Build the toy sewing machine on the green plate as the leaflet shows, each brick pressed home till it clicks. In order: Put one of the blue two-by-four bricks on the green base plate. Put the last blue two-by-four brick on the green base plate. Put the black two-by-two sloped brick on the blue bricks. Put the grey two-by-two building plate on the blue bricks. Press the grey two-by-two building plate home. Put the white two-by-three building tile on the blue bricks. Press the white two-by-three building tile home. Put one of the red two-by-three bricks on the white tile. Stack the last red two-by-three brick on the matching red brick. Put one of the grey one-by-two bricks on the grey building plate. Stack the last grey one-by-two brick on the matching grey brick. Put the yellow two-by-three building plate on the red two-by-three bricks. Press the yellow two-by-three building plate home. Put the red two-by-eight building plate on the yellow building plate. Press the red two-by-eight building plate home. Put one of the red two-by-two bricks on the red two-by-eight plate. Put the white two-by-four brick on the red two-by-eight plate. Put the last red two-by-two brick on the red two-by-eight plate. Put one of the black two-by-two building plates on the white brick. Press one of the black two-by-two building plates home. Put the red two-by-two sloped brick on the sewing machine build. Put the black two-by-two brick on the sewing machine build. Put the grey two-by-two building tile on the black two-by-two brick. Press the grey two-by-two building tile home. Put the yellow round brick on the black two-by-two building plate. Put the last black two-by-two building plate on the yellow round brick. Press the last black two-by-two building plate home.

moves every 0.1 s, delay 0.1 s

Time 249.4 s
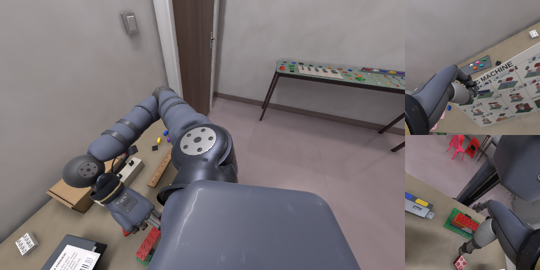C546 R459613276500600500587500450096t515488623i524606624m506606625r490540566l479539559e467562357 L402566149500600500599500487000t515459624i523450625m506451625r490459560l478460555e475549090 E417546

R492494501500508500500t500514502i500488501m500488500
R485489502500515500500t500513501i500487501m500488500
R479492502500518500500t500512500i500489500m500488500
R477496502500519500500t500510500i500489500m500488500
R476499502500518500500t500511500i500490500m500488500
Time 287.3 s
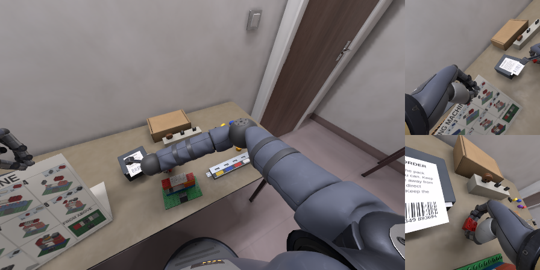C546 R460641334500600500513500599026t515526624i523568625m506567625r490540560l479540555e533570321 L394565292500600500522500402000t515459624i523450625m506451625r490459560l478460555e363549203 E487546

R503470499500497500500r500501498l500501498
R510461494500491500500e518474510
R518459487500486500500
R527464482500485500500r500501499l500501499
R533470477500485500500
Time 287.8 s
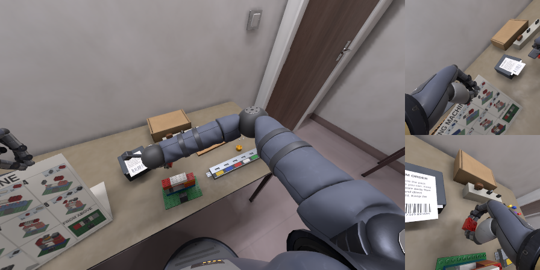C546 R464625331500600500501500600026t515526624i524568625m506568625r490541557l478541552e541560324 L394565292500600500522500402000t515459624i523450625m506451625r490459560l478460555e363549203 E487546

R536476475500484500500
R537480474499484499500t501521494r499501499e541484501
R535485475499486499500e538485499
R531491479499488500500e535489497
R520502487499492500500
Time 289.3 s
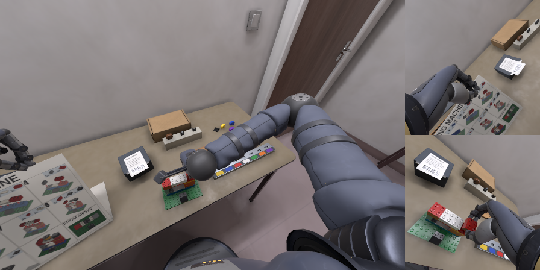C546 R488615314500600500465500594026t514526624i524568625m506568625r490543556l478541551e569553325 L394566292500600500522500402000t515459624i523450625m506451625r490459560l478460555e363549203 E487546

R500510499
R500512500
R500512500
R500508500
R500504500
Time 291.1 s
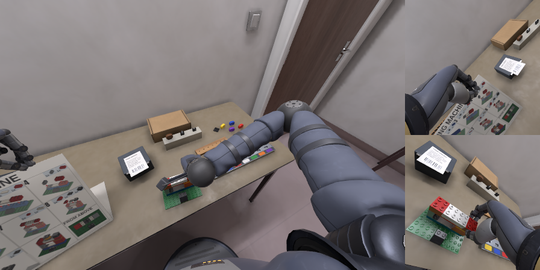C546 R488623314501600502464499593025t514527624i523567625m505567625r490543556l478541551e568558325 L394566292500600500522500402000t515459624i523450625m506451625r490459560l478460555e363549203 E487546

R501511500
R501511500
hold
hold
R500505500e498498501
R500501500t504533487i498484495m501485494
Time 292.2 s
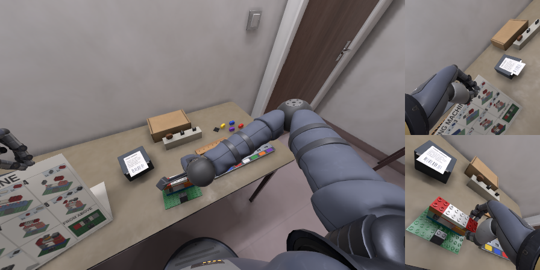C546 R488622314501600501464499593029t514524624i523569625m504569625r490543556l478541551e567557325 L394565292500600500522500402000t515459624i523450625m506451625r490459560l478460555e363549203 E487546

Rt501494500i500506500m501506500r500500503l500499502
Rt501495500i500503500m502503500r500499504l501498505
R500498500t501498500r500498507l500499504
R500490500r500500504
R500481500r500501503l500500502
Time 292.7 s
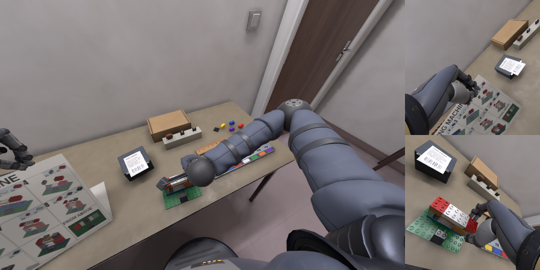C546 R488622314501600501464500593040t515519624i523574625m506574625r490541562l478540556e567557325 L394565292500600500522500402000t515459624i523450625m506451625r490459560l478460555e363549203 E487546

R500476500r500500502
R500474500r500500502l501500502
R501478500e501485500
R501486500r500499501l501500502e500489500
R500493500r500499501e498494499
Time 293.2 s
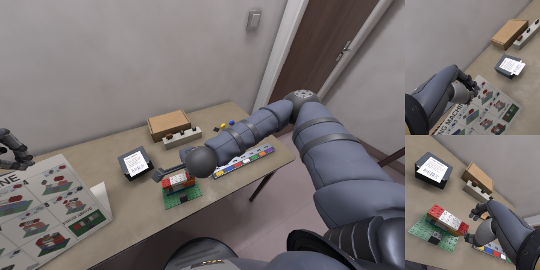C546 R488610314501600501464499593039t515519624i523574625m506574625r490542565l478540558e568550325 L394565292500600500522500402000t515459624i523450625m506451625r490459560l478460555e363549203 E487546

hold
Rl500499501
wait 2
Rt500497501i500505501m500496498
Rt500487502i498515502m499483488
Rt500477501i495524501m499471468
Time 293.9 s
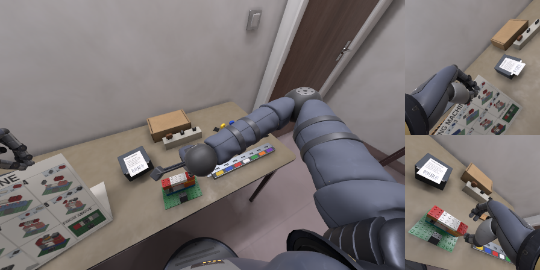C546 R488609314501600501464499593040t515518624i523575625m506573624r490540566l478539560e568548325 L394565292500600500522500402000t515459624i523450625m506451625r490459560l478460555e363549203 E487546

Rt500474498i494524497m500477459
Rt500482497i494515496m501489466
Rm501498486
Rm501499494
Rm500500497
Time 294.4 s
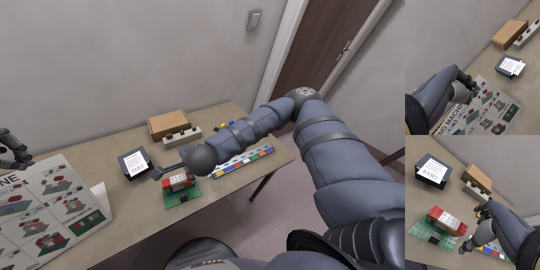C546 R488609314501600501464499593070t515488623i515604624m506543578r490540566l478539560e568548325 L394565292500600500522500402000t515459624i523450625m506451625r490459560l478460555e363549203 E487546

hold
R503500502500501500500t500508501i500496501
R514501510500506500500t500515501i500488501
R527503519500511500500t500515499i500488501
R537505525500514500500t500511494i500492498
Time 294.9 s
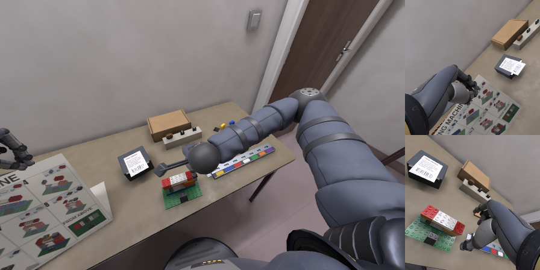C546 R490609315501600501468499595059t515496624i515598626m506543575r490540566l478539560e571548325 L394565292500600500522500402000t515459624i523450625m506451625r490459560l478460555e363549203 E487546

R542506529500516500500t501512487i500491489e540500488
R543506531500517500500t501510485i501488482e540498485
R543506531500517500500t500504491i501490485e538499484
R544506531500517500500t500504494i500498492
R544506531500518500500t499500500i499501500
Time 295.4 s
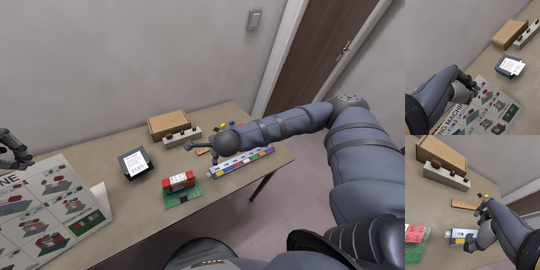C546 R515612332501600500500500600030t516514609i516577608m506543575r490540566l478539560e592549317 L394565292500600500522500402000t515459624i523450625m506451625r490459560l478460555e363549203 E487546

R544506531500518500500t500506498i500496499m500500498r500500499l501500498
R543506531500517500500t500502499i500498500m500501500r500500501l501500500e525500483
R543506530501517500500t501504498i501496498m500500499r500499500l500500499e519498485
R543505530501517500500t500499500i500501500m500500501r500500501l500500501
R543506531500517500500t500499500i500501500
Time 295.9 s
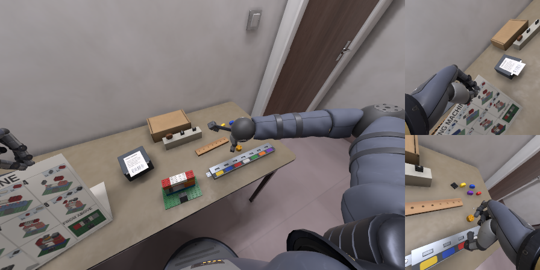C546 R539616349500600500533500594024t516519606i516574607m506544574r490540566l479539559e607550307 L394565292500600500522500402000t515459624i523450625m506451625r490459560l478460555e363549203 E487546

R544506531500517500500
R544506531500517499500
R543505531500517499500e504500496
R543506531501517500500e502499498
R543506531501517500500
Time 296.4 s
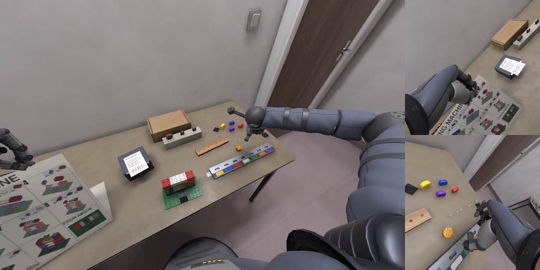C546 R563619366500600499562500579026t516518607i516576607m506543574r490540566l479539560e613551302 L394566292500600500522500402000t515459624i523450625m506451625r490459560l478460555e363549203 E487546

R543506530500517500500
R543506530500517500500
R543509530501517500500
R541513529501517499500e487504512
R535519525501516499500
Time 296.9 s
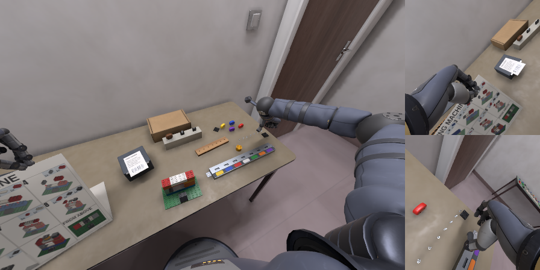C546 R588623382500600499584501555026t516518607i516576607m506543574r490540566l479539560e611553303 L394565292500600500522500402000t515459624i523450625m506451625r490459560l478460555e363549203 E487546

R528522521501514500500
R516523512500510500500
R506519505501505499500
R501511500501502499500
hold
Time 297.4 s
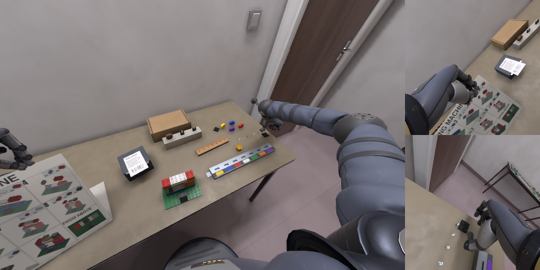C546 R598634390500600500592500538026t516518607i516576607m506543574r490540566l479539560e603558309 L394565292500600500522500402000t515459624i523450625m506451625r490459560l478460555e363549203 E487546

hold
hold
hold
R501511501
R502521502
R501523501
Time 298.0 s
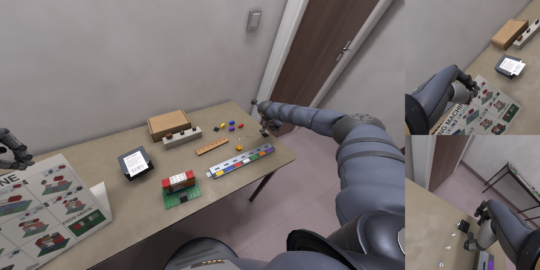C546 R598636390500600500593500538026t516518607i516576607m506543574r490540566l479539560e603559310 L394565292500600500522500402000t515459624i523450625m506451625r490459560l478460555e363549203 E487546

R501520500
R500515500
R500509500
R500506500
R500504500
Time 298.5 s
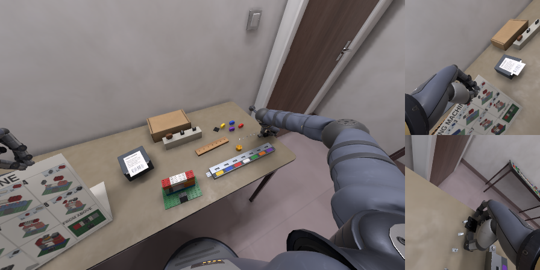C546 R598646390500600500593500538026t516518607i516576607m506543574r490540566l479539560e600564311 L394565292500600500522500402000t515459624i523450625m506451625r490459560l478460555e363549203 E487546

R500502500
hold
Ri500500501
hold
Rt501504500i500496501
Rt501505500i500495501
hold
Ri500495500
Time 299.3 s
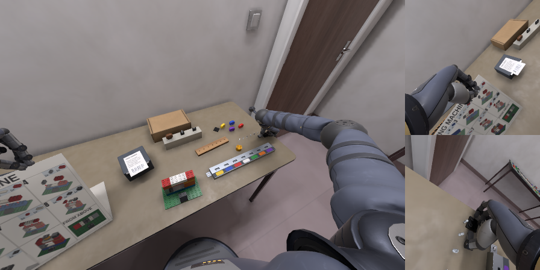C546 R599646390501600500593499538022t516521606i516573607m506543574r490540566l479539560e600565311 L394565292500600500522500402000t515459624i523450625m506451625r490459560l478460555e363549203 E487546

Ri500495500
Ri501495500
Rt500503500i500495500
Rt500499500i500499500
Rt500502499i500498499m500500498r500500498l500501498
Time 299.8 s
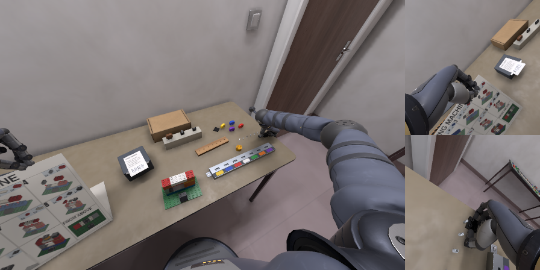C546 R599646390500600500593499538016t517524607i517567608m506543574r490540566l479539560e600565311 L394565292500600500522500402000t515459624i523450625m506451625r490459560l478460555e363549203 E487546

Rt500503499i500497499m500500497r500500497l501500497
Rt500504499m500500497r500500497l501500497
Ri500496499m500500497r500500497l501500497
Rm500500497r500500497
Rm500500497r500500497l500500498
Rm500500497r500500497l500500498
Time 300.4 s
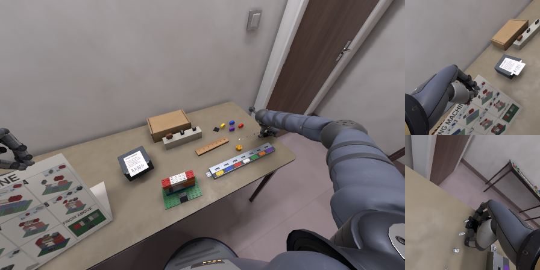C546 R598647390500600500593500538015t517525606i517567607m506544570r490540562l479539556e600565311 L394565292500600500522500402000t515459624i523450625m506451625r490459560l478460555e363549203 E487546

R500499500t501503499i501495499m500500497r500501498l500501498
R500490500t501506498i502492497m500500497r500501498
R500478499500499500500t500507498i501491497m500501498l500501499e507486499
R497465495500494500500t500509497i501490496m500501498r500501498l500501499
R491457490500489501500t500510496i501489496l500501498
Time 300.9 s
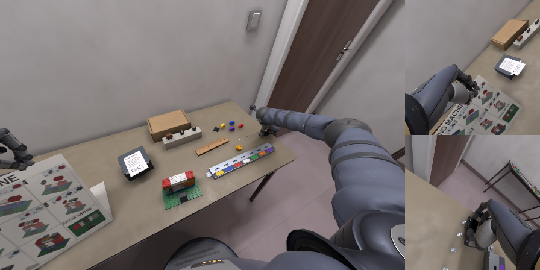C546 R598642390500600500592500538015t517525607i518567608m506544565r490541558l479540553e601562310 L394565292500600500522500402000t515459624i523450625m506451625r490459560l478460555e363549203 E487546

R483460481500487500500m500501498
R475468472500486500500r499501499
R469479466499485500500
R466487463499485500500e516492484
R465493462499485500500e512492488
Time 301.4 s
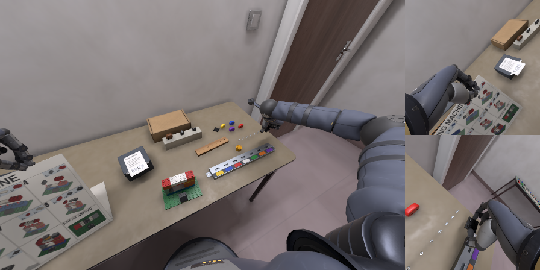C546 R589624380500600501582499557016t517525607i517567608m506545563r490542557l478541551e614553301 L394566292500600500522500402000t515459624i523450625m506451625r490459560l478460555e363549203 E487546

R465496461499486501500
R464497461499486501500
R464497462500485500500
R464498462500485500500
R464497462499486500500
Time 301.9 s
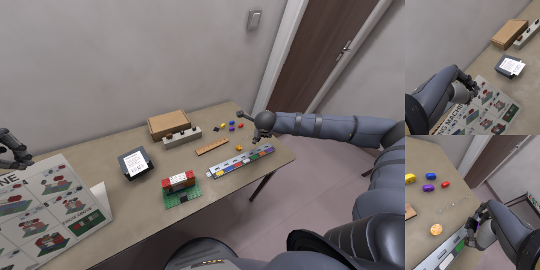C546 R568620357500600501561499579016t517525607i517567608m506545563r490542556l478541551e619551295 L394565292500600500522500402000t515459624i523450625m506451625r490459560l478460555e363549203 E487546

R462497464499486501500
R460497466499485501500e490500511
R458497469500485500500e484498518
R457497471500486500500
R455497474499486500500
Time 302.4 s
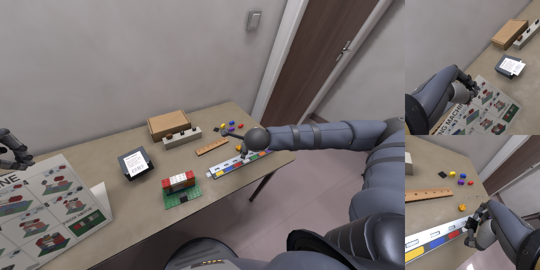C546 R546619338500600501537499593016t517525607i517567608m506545563r490542556l478541551e614552300 L393565292500600500522500402000t515459624i523450625m506451625r490459560l478460555e363549203 E487546

R454496476499485500500
R453497478500485500500e465502527
R452497480500485500500e458500527
R451497481499486500500e456502525
R451497482499486501500e456502521
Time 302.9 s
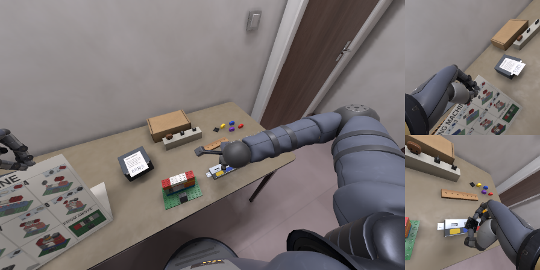C546 R520617326501600500509499600016t517525607i517567608m506545563r490542556l478541551e596554315 L394566292500600500522500402000t515459624i523450625m506451625r490459560l478460555e363549203 E487546

R452496482500485501500e455502517
R452496482500485500500e453500515
R451497482500486500500e451501512
R452497482500486501500e454501508
R456499483500487501500e459500505
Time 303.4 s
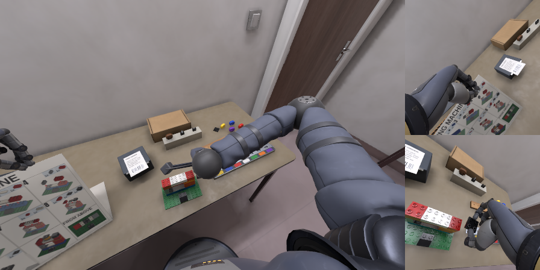C546 R493615316501600500482500598016t517525607i517567608m506545563r490542556l478541551e570554325 L394565292500600500522500402000t515459624i523450625m506451625r490459560l478460555e363549203 E487546

R463502486500488500500
R477508491500492500500
R491513496
R498510499
R500503500500500501500
